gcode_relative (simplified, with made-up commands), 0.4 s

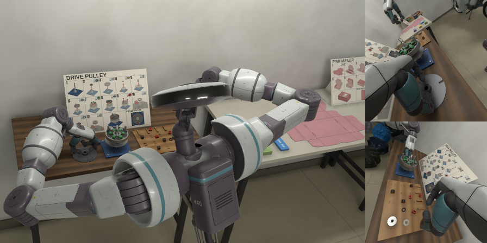R 595 -417 155, 0 0 -100, 73 69 0, 7, tips 24 39 134, 26 77 135, 9 54 92. L 703 56 15, -1 -2 -100, 20 98 -2, 20, tips 24 -30 133, 25 -86 135, 8 -54 93. Camera -622 759 1326, 58 -57 -59, -62 -77 13

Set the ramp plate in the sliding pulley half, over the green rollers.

T1 G91 G1 X0.0 Y0.0 Z0.0 A0.0 B0.0 C0.0 S6.9
T2 G91 G1 X-0.4 Y-0.2 Z-9.1 A0.0 B0.0 C0.0 S19.9
